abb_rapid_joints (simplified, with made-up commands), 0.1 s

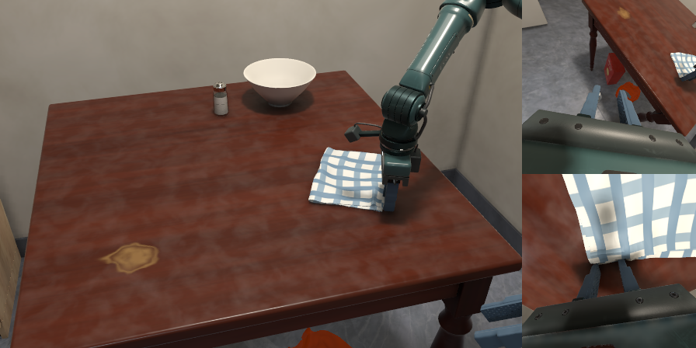R joints -45 111 15 114 -90 57 59, 355 -400 15, -2 -3 -100, -40 -92 4, 34. L joints 81 46 -84 127 -127 57 49, 455 40 171, 53 -51 -67, -66 -75 4, 32. Torso joints 312. Camera 806 380 664, -20 -80 -56, -97 24 -1
T_ROB_R: MoveAbsJ [-45.3,110.7,14.9,114.2,-90.1,56.8,58.7], v10, fine, tool0;
T_ROB_R: g_MoveTo 33.7;
T_ROB_L: MoveAbsJ [80.9,46.1,-83.6,127.3,-126.8,56.8,48.8], v10, fine, tool0;
T_ROB_L: g_MoveTo 31.7;
Set_torso [312.2];

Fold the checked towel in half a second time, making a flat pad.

T_ROB_R: MoveAbsJ [-45.9,110.9,14.9,114.2,-90.4,56.2,59.0], v30, fine, tool0;
T_ROB_R: g_MoveTo 37.6;
T_ROB_L: MoveAbsJ [81.0,46.0,-83.6,127.2,-126.7,56.8,48.8], v10, fine, tool0;
